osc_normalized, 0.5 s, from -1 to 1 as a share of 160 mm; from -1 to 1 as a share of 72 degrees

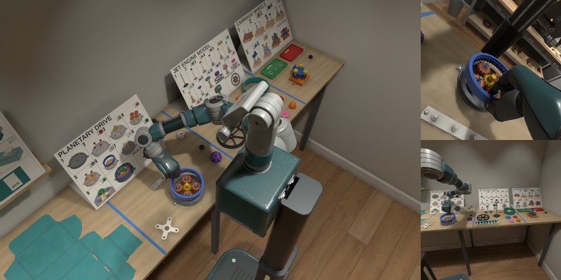R 436 -61 63, -10 0 -100, -99 5 10, 0, tips 13 40 123, 16 59 125, 7 45 63, -10 43 56, -22 42 51. Base. Camera -150 525 1351, 34 -51 -79, -83 -56 0

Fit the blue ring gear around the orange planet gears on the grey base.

[-0.005, -0.004, -0.060, -0.004, 0.068, -0.025, 1.00, 0.000, 0.000, 0.000, 0.000, 0.000, 0.000, 0.000, 0.000, 0.000, 0.000, 0.000, 0.000, 0.000, 0.000, 0.000, 0.000, 0.000, 0.000]
